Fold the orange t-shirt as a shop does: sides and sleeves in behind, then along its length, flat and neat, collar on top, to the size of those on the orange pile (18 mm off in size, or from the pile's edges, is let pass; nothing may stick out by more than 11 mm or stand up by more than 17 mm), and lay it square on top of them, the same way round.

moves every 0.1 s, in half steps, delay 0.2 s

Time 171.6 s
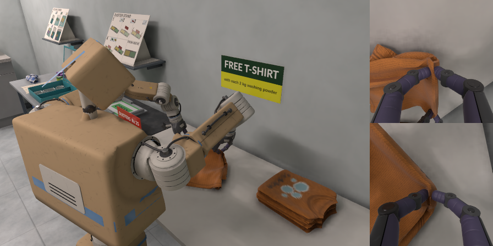C526 R533677533486590541588492547001t500489645i500507643e533590451 L493677547528596500530491595000t500510645i500493644e422593527

R504508514 L503508517503500498500
hold
hold
R498496497502500499500
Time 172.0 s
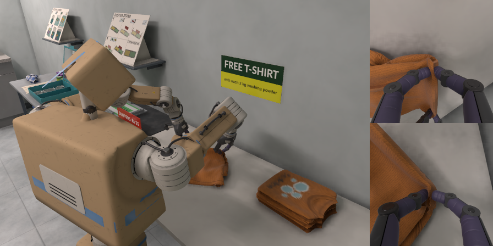C526 R535681539487590542588491546001t500489645i500507643e529596456 L495681552530595502530489595000t500510645i500493644e425598524

hold
hold
hold
hold
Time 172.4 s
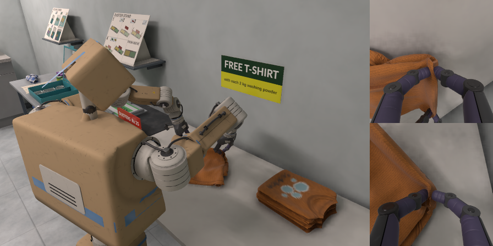C526 R535681539487589543588490546001t500489645i500507643e529595456 L495681552530595502530488595000t500510645i500493644e425598524

R496496498 L493496500
R495498499 L491496501
hold
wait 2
Rt500523487i500471483 Lt500477487i500531480
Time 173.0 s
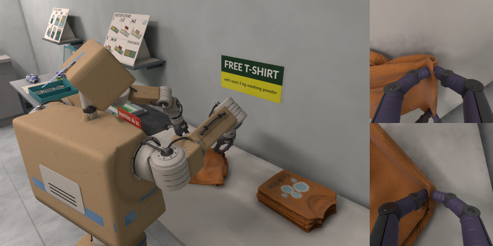C526 R534681539487589543588490546001t500489645i500507643e529596456 L495681553530595502530488595000t500510645i500493644e424598525

Rt500510494i500487493 Lt500491494i500515491
Rt500490500i500511502 Lt500511500i500490500
Rt500481501i500523503 Lt500521501i500477502
Rt500479501i500526503 Lt500522502i500474503
Rt500485501i500519502
Rt500495501i500508501 Lt500505501i500492501
Rt500501500i500501500 Lt500499500i500499500
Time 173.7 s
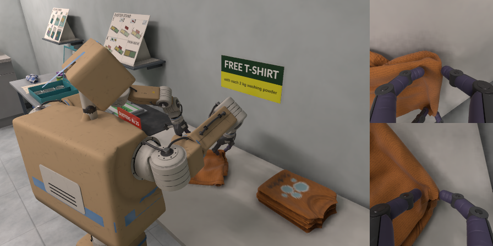C526 R534681539488589543588490546034t500473646i500524646e529596456 L495681553530595502530488595034t500527646i500477646e424598525

Rt500502500i500499500 Lt500498500
hold
R498494497 L495496496
hold
R498494497 L494494497
